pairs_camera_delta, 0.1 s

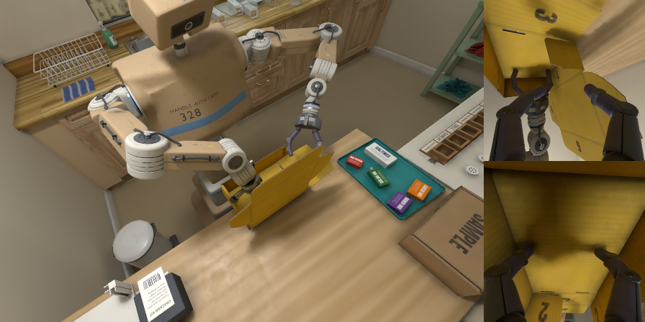R 67 136 819, 30 46 84, -55 -63 54, 92, tips 0 -54 146, 0 54 147. L 215 -24 779, -21 98 4, 85 20 -48, 58, tips 0 38 146, 0 -36 147. Base. Camera 1609, -12 -59 -80

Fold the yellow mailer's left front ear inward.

R: position x=+0 y=+5 z=+7 rotation rx=-0.2 ry=+0.0 rz=+0.0 grip=+1 thumb thumb_x=+0 thumb_y=-2 thumb_z=+0 index index_x=+0 index_y=-2 index_z=+1 | L: position x=+0 y=-12 z=+12 rotation rx=+0.6 ry=+5.8 rz=+6.2 grip=-1 thumb thumb_x=+0 thumb_y=+0 thumb_z=+0 index index_x=+0 index_y=+0 index_z=+0 | base forward=+0 left=+0 turn_left=+0.0
